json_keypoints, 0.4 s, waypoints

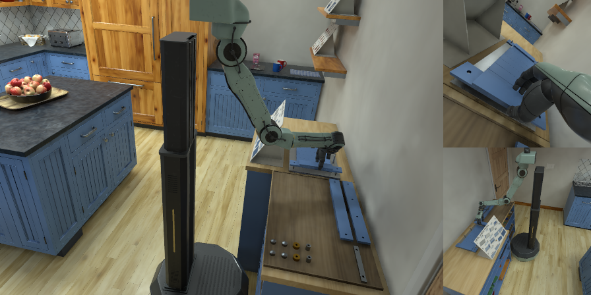R 596 282 69, 0 8 -100, 10 99 8, 44, tips 20 25 148, 31 88 150, 8 88 150, -13 51 68. Base. Camera 179 -1194 912, -8 87 -48, 99 12 6
{"arm": {"points": [595.6, 272.3, 188.6, 592.5, 250.6, 66.4, 598.7, 313.7, 71.6], "thumb": [19.8, 24.9, 148.5], "index": [30.6, 87.6, 150.1], "middle": [7.8, 87.8, 149.5], "ring": [-13.4, 51.3, 67.7]}, "base": [0.0, 0.0, 0.000]}

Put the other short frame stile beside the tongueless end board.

{"arm": {"points": [597.7, 269.9, 184.6, 594.6, 256.5, 62.9, 599.4, 305.1, 67.3], "thumb": [23.4, 59.7, 137.6], "index": [29.4, 68.2, 145.8], "middle": [7.2, 71.4, 144.5], "ring": [-13.4, 50.5, 68.1]}}
